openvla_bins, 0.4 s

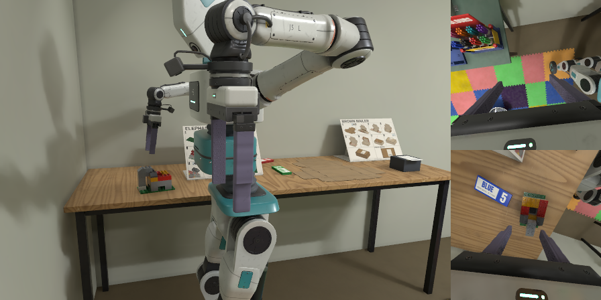R -351 -1 1453, -13 98 14, 43 18 -88, 77. L 6 64 515, -1 98 20, -26 -19 95, 128. Base. Camera 1257, 1 -98 -20

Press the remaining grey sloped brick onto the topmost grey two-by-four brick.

140 117 139 127 129 128 248 128 128 128 128 128 128 255 128 128 128
